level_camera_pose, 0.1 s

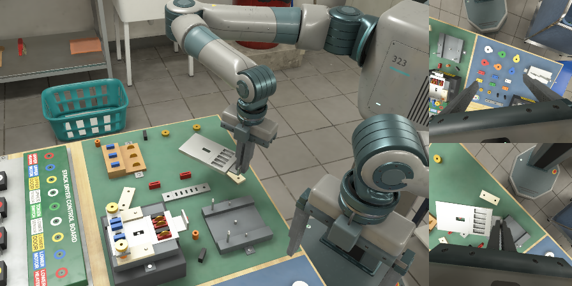R 112 719 730, -1 100 3, 84 3 -54, 6. L 213 551 328, 0 100 0, 74 0 -67, 128. Base. Camera 845, 4 66 75, 100 -5 0
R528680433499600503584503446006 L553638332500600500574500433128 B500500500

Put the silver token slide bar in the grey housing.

R536677427498600505597503477000
